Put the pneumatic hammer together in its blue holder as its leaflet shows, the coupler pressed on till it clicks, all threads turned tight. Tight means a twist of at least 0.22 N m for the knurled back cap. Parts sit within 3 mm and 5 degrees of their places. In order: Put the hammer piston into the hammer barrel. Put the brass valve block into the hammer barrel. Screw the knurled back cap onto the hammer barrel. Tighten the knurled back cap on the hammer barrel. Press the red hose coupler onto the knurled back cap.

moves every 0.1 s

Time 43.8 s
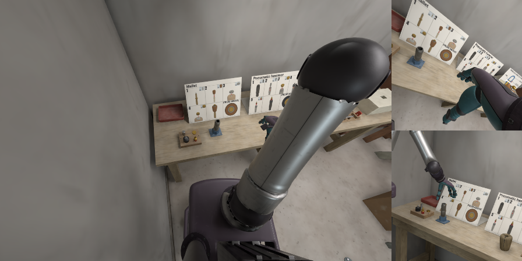C557 R589662354500600500500500600096t515488623i521606624m504606625r487607622l472604602e555535300

R500499499
hold
Ri501500500r500489501l500498501
Ri502500500m501500500r500458494l502476507
Ri502500500m502500500r502437467l506446496
Rm502500500r503451448l507440468
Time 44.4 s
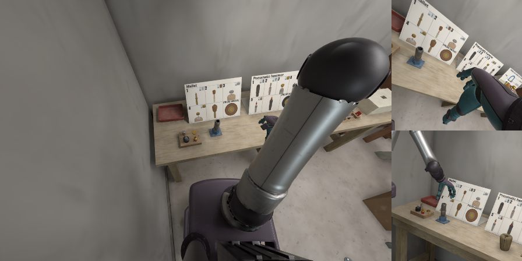C557 R589661354500600500500500600096t515488623i523605624m505606625r488561613l474575609e555535300

Rl505463455
Rl501490466
Rl500500486
Rt500501500i500499500m500499500r500500495l500501494
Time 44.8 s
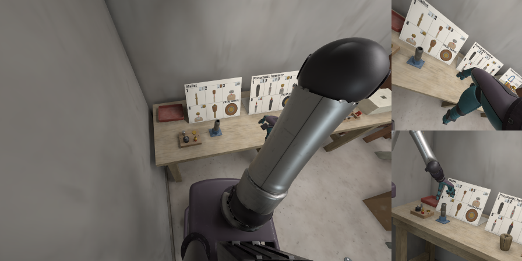C557 R589661354500600500500500600096t515488623i523606624m506606625r490540571l478538563e555535300

R495500500500499500500t500512501i500485501m500488500
R487500502500498500500
R472501507500495500500t500514501i501487500m500488500
R457501512500492500500t500512500i501489500m500488500
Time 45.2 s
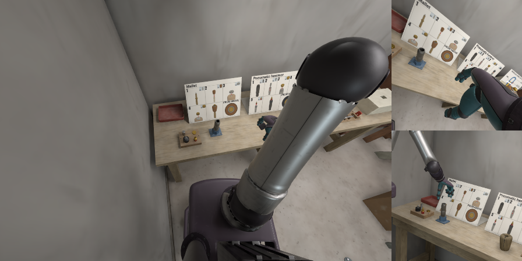C557 R586662355500600500498500600076t515501624i523590625m506594625r490540566l479539560e553535299

R443503516500488500500t500513500i500488500m500488500
R436504518500486500500t500512500i500488500m500488500
R432506519500485500500t500511500i500488500m500488500
R431507520500484500500t500510500i500495500m500488500
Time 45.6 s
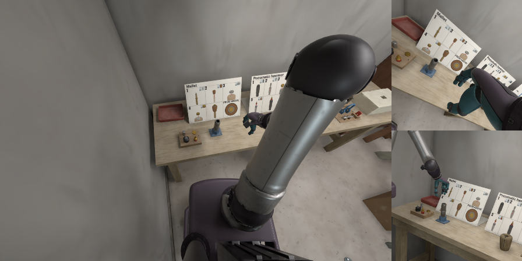C557 R570663360500600500486500599049t515514624i524577625m506580625r490540566l479539560e549534300

R430509520500483500500t500509500i500495500m500495500
R431511520501483500500t500503500i500496500m500495500
R431513519501483501500t500503500
R432515519501482501500t500504499i500497499m500496499r500500499l500500499
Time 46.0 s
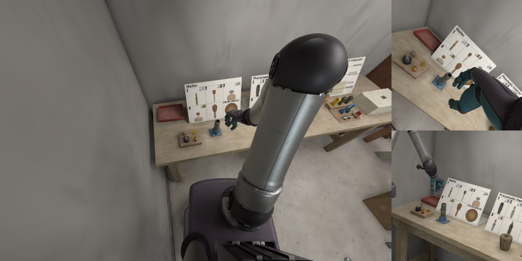C557 R545666367501600500466500594032t515523625i524569625m506570625r490540566l479539560e544536305

R433516519500482501500t501515496i499493498m500492497r500500497l500500497
R433519519500482500500t500501500i500501500m501500500r500501500l501500500
R434521519500482500500t500496501m500502501r500500501
R435524519501482500500
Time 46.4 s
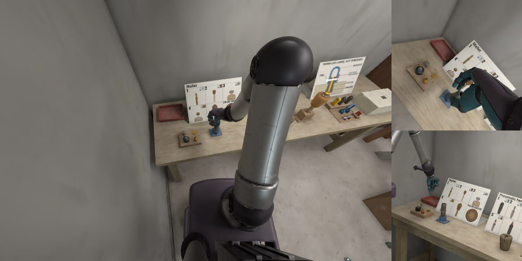C557 R523673374501600499448501585025t515528624i524568625m506568625r490540566l479539559e538542314

R436526518501482501500
R438530518501483501500e476531534
R440533517500483501500e475535534
R442537517500484500500e475539534
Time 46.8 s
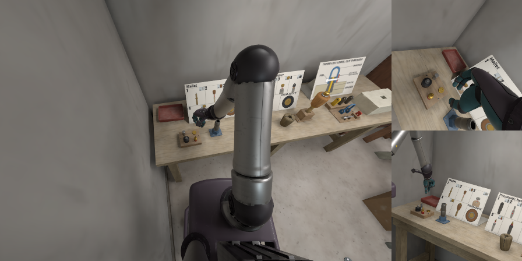C557 R502682380500600500432500573029t515525624i524569625m506569625r490540566l479539560e531551324

R445542516500484500500
R448546515501485500500
R455547512501488501500
R463545510501491501500
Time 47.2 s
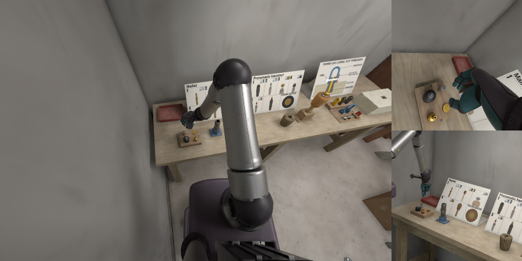C557 R485697385501600500420501561029t515525624i524569625m506569625r490540566l479539560e524566335

R474537507
R483528505501497500500
R491517503
R496509501
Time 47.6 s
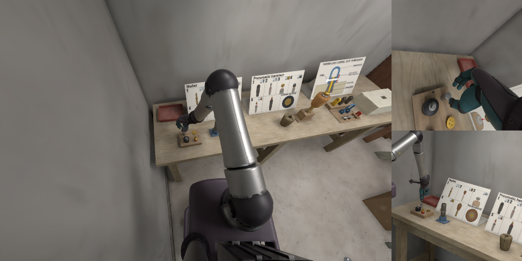C557 R477707387500600500418500557029t515525624i524569625m506569625r490540566l479539560e519576340

hold
hold
hold
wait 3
R502498498
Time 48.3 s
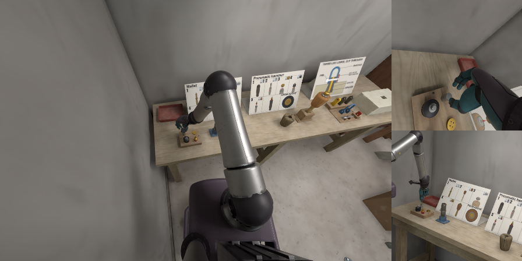C557 R477708387500600500417500556029t515525624i524569625m506569625r490540566l479539560e519577340

hold
hold
hold
R501500499
R502507498
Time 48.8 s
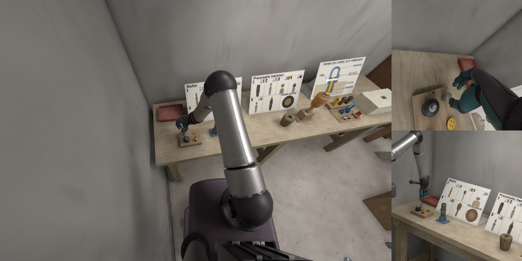C557 R477708387500600500417500556029t515525624i524569625m506569625r490540566l479539560e519577340

R504514498
R504521498
R502523499t500505500i500496500m500495500
R501521499
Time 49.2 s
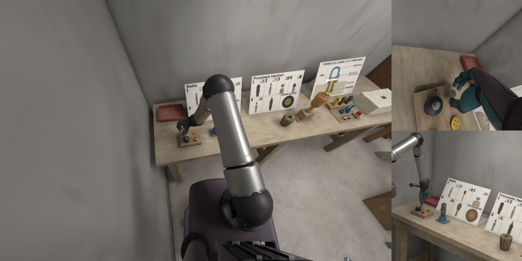C557 R478715387500600500417500556024t515527624i524567625m506566625r490540566l479539560e518581342

R501516499t500505500i500496500m500495500
R501509499t500504500i500496500m500495500
Rt500499500i500496500m500495500
Ri500495500m501500500
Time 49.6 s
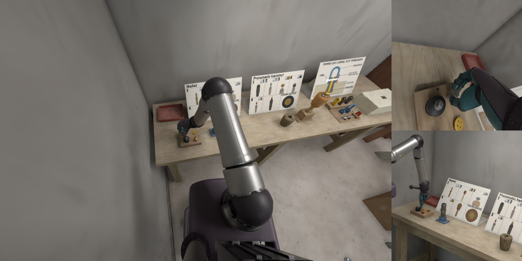C557 R478718387500600500418500557018t515529625i524562625m506561626r490540566l479539560e517585343

R501500499i500495500m500501500
Ri500495500
Rt500502500i500499500m500499500
Rt500508498i499498498m500495498r500500499l500500499
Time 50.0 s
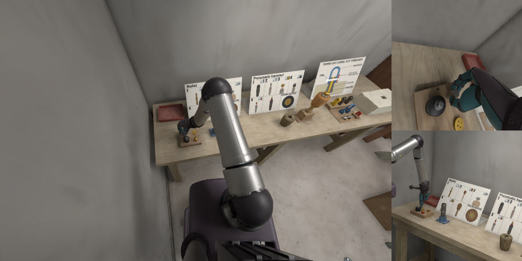C557 R478718387500600500417500556017t515528624i524559626m506562626r490540566l479539560e517585343

Rt501511497i499497498m500494498r500500497l500500497
Rt501511497i499495498
Rt501512497i499494499m500494498r500500497l501500497
R501495499t501513496i498493498m500493497r500500497
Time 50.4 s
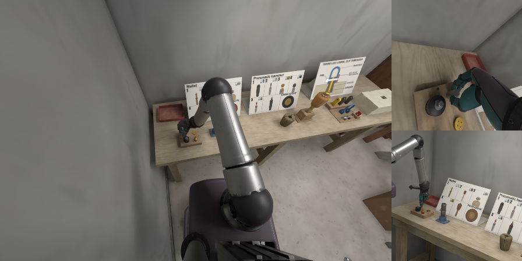C557 R478718387500600500417500557014t515530624i524559625m506561625r490540562l479539556e517585343

R501489499t501514496r500500497l501500498
R501482499i499493497m499492497r500500497l500500498
R501477499r500500497l500500498
R502468499
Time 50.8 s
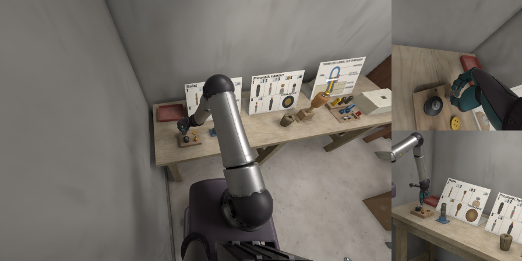C557 R478714387500600500418500557014t515530624i524558625m506560625r491540559l479539554e518582342

R504458499t501516495i498493498r499501498l500501498
R510448500t501518494i498492497m500491496
R520442502t502520493i498490497m500490495e513455478
R532442504r500501499l500501499
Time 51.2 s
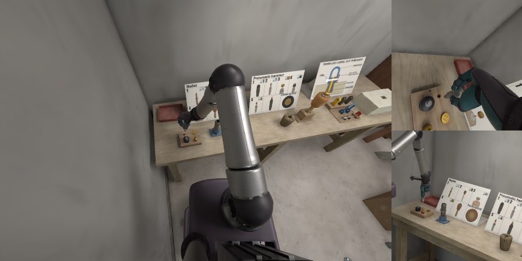C557 R482697388500600501417500557013t515531624i524558625m506560625r490540557l479540552e523570337

R543446505499500500500
R552454506r500501499l500501499
R560462508
R564470509
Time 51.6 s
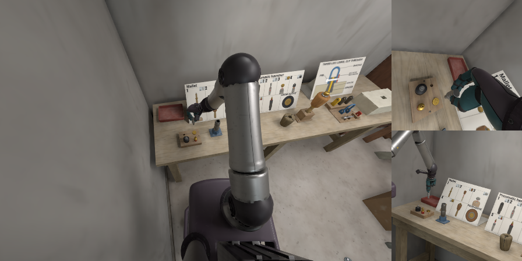C557 R495684390500600500418500557013t515531624i524558625m506560625r490541556l478541551e527558330

R568477509r500502499
R569484509
R570491509
R567496509
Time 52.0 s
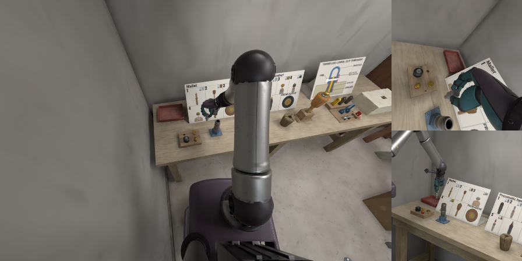C557 R520678394500600500418500557013t515531624i524558625m506560625r490543556l478542551e534555328

R560502508e528510509
R548504507e524511509
R535505504e519510507
R522503502e510508505
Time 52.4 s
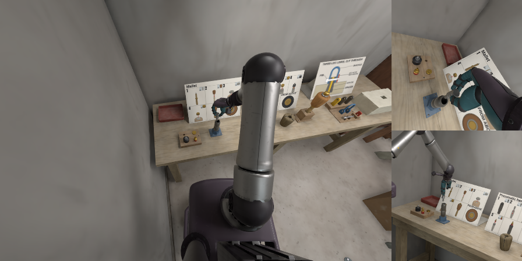C557 R534679396500600500417500556013t515531624i524558625m506560625r490543556l478542551e542558331

R512502500
hold
hold
R500499499
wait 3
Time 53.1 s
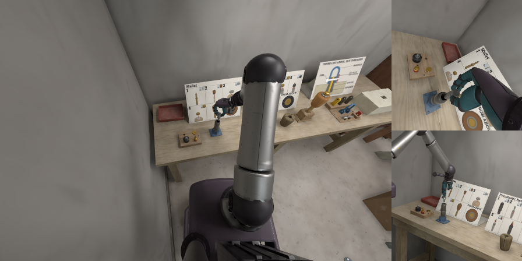C557 R537679396500600500417500557013t515531624i524558625m506560625r490543556l478542551e543559331

hold
R499499499
hold
hold
R500506499501500501500
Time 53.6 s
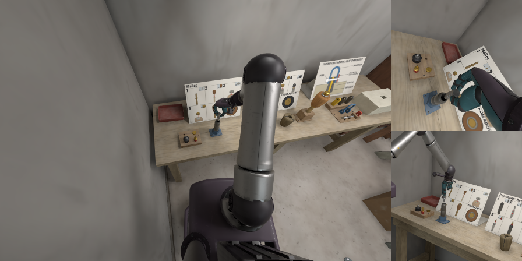C557 R536679396500600500417500556013t515531624i524558625m506560625r490543556l478542551e543559331

R500513499501500502500
R500520498501500502500
R500522498501500502500
R500519498
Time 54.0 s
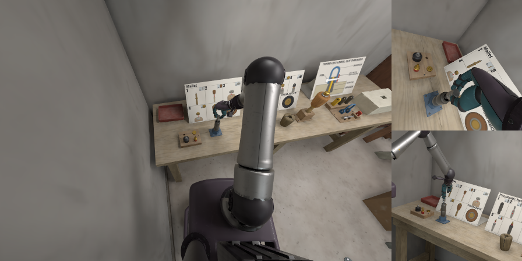C557 R536686396498600501417498556013t515531624i524558625m506560625r490543556l478542551e545563334

R500515499501500501500
R500514499
R500515499
R500516499
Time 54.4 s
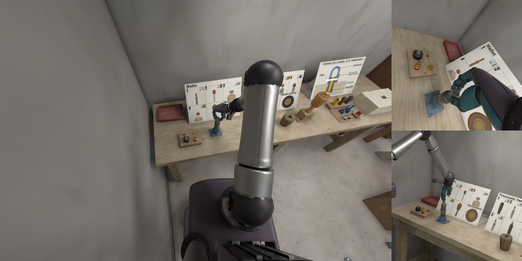C557 R536691396498600501417497556013t515531624i524558625m506560625r490543556l478542551e547566336

R500515499
hold
R500505499
hold
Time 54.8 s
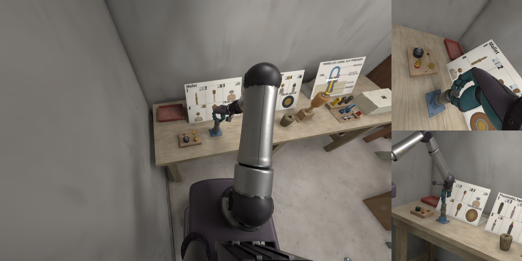C557 R536694396498600501417497556013t515531624i524558625m506560625r490543556l478542551e547569338

hold
hold
Rt501518495i498491497m500493497
Rt501513497i499499500
Rt500496502i498516503m499481481r500499502l500500501
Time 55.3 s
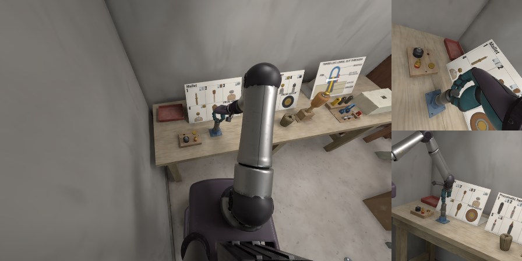C557 R536695396498600501417497556014t515530624i524559626m506561625r490543556l478542551e547569338

Rt500476503i497531503m499480466r500500503l500500502
Rt498466500i493542498m500484455r500498507l500499503
Rt499468496m501494468r500499505l500499504
Rt500479496i495516496m501501486l501498506
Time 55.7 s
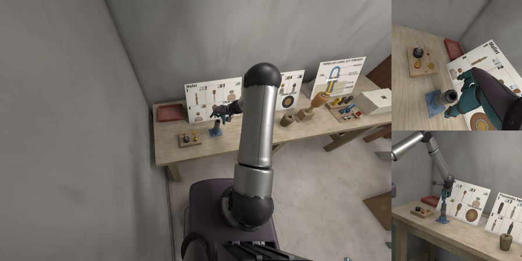C557 R536694396498600501417497556062t514494625i517600626m506542579r490541562l478540555e547569338

Rm501501495r500500502
R501500499m500501496l501499503
Rr500500502
Rr500500502l500500501
hold
Rr500499501
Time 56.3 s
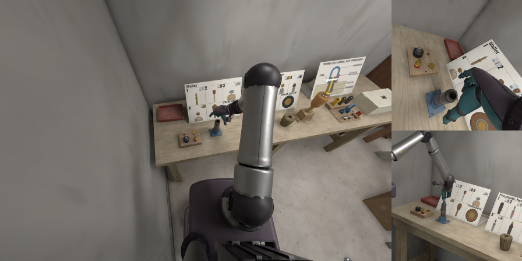C557 R536695396498600501417497556071t515488623i515605624m506544575r490541565l479539559e548569338

Rr500499501
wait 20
R500498499t501501501i500498501
R500493499t500511501i499483499
R497487498t500512501i499483498
R486484497t500513501i500487494
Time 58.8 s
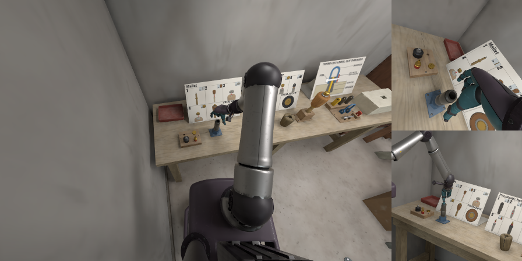C557 R536693396498600501417497556056t515495624i515590624m506544575r490540566l479539560e547568337

R472486496i501488484
R456494494i501489486
R444503493t500501497i501492490e481497499
R439514491t500505493e481505504
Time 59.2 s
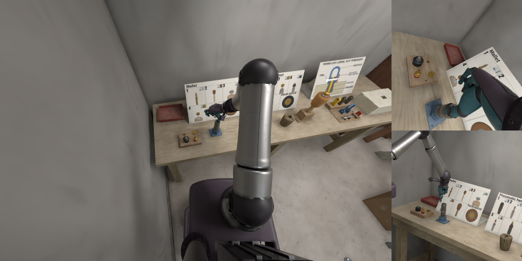C557 R524690395498600501417497556041t515504624i516576608m506544575r490540566l479539560e542565336

R439522491t500511485i500498500
R443530491t500511484
R449536493501500501500t501509488
R459539494t500500503i501497499m500500499r500500499
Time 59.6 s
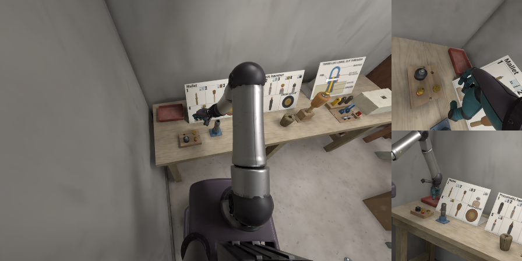C557 R505699393498600501417497556027t516517608i516574608m506544574r490540566l479539560e536570339

R469538495t500499501i500500499m501500500r499500500
R481531496t500502498i500501500
R489522497
R495513498m499500500
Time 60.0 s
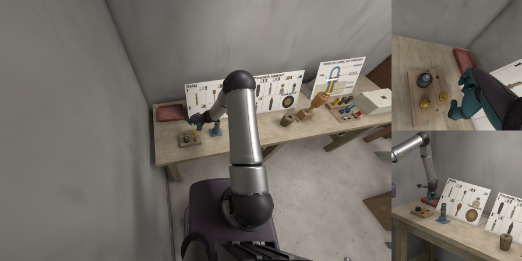C557 R497709391497600502417497556026t516518608i516574607m507544574r490540566l479539560e534579343

Rm499500500
hold
hold
R501499499
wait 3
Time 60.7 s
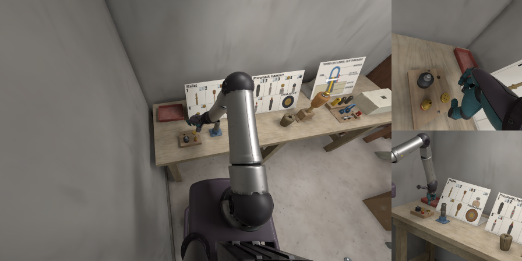C557 R496712391497600502417496556024t516520606i516574608m506543574r490540566l479539560e534581344

R502499499
hold
hold
R502506499
R501515500
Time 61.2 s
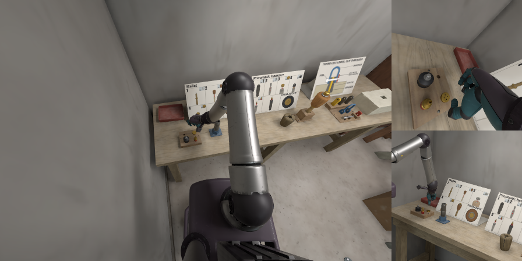C557 R496713391497600502417496556024t516520606i516574608m506543574r490540566l479539560e534581344

R501528500
R501537499
R501537499
R501531499t501504500i501495500
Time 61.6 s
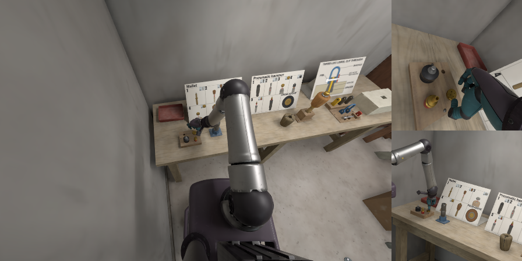C557 R496724391497600502417496556024t516520606i517574608m506543574r490540566l479539560e534590347

R501522499
R501515499i500495500
R501509499t500503500i500495500
R501504499i500495500
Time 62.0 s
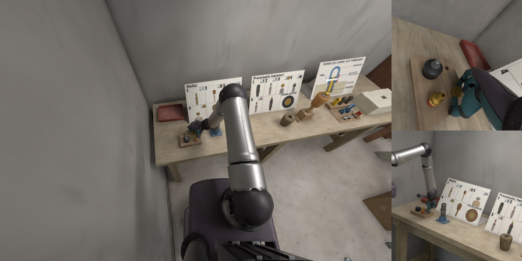C557 R496729392497600502417496556016t517524606i517567608m506543574r490540566l479539560e534596348

Rt500497500i501495500
Rt500500499i500499499
Rt500504499i500497498m500500498r501500498l500500498
Rt501508498i501495497m500500497r501500497l501500497
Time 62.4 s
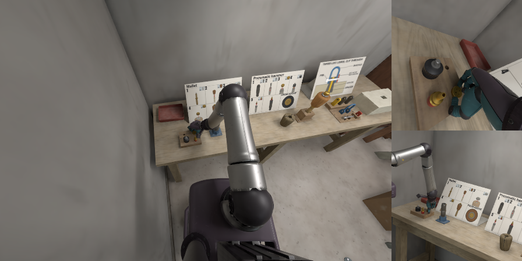C557 R497729391497600502417496556015t517525606i517566607m506543573r490540565l478539559e534596348

Ri501494498m500500497
Rt500507498i501492497m500500497r500500497l501501497
Rt500507498m500500497r500500497
Rm500500497l500500498
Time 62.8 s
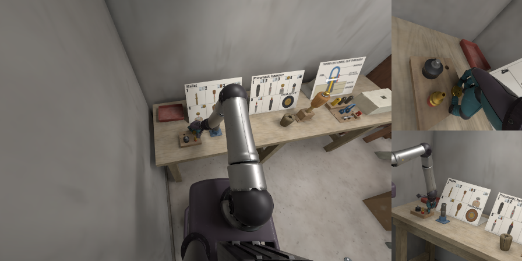C557 R497729392497600502417496556014t517526606i517566607m506544569r491540561l479540555e534596349

R500498499m500500497r500500497l500500498
R500495499
R500490499m501500497r500501497l500501498
R500486499
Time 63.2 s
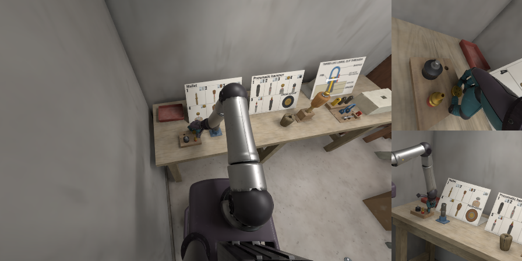C557 R497728391497600502417496556014t517526607i517566607m506544566r491540558l479540553e534595348

R501478500t501507497m500500497r499501498l500501498
R502468500
R507456500
R512445500m500502499r500502499l500501499
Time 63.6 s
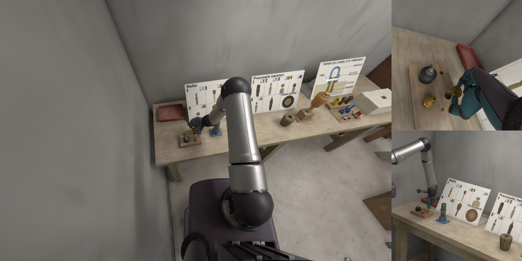C557 R497717392497600502418496556014t517526607i517566607m506544563r490541556l478541551e534587346

R521441501
R530441503
R541447504
R549454506
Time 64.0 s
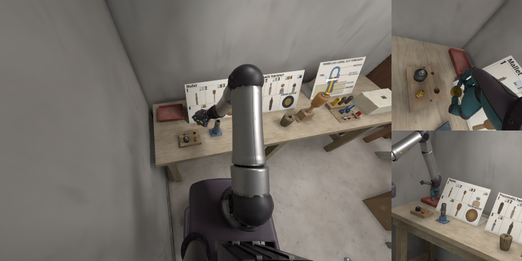C557 R507699393497600503417496556015t518526607i517566607m506545563r490543556l478542551e537572340

R557465506
R562476507
R560486507
R555495507e523505501
